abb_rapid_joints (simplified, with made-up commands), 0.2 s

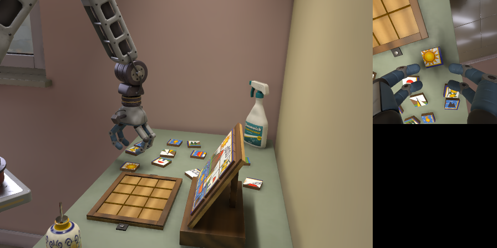R joints 6 30 123 0 27 -115, 745 -43 830, 0 0 -100, -32 95 0, 51, tips 18 -34 134, 18 33 132, -18 33 132, -18 -33 132. Torso joints 371. Base. Camera 142 -841 1242, 69 65 -31, 69 -72 4
MoveAbsJ [5.5,29.8,123.4,0.3,26.6,-114.5], v10, fine, tool0;
g_MoveTo 50.9;
Set_thumb [18.4,-34.2,134.2];
Set_index [18.4,32.7,132.3];
Set_middle [-18.4,32.7,132.3];
Set_ring [-18.4,-32.7,132.3];
Set_torso [370.8];
Set_base [0.0,0.0,0.0];

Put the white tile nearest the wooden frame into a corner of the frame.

MoveAbsJ [5.9,30.1,123.7,0.2,26.6,-117.5], v30, fine, tool0;
g_MoveTo 43.3;
Set_thumb [18.4,-32.3,134.4];
Set_index [18.4,29.6,131.3];
Set_middle [-18.4,29.6,131.3];
Set_ring [-18.4,-29.6,131.3];
Set_base [0.1,-0.1,0.0];
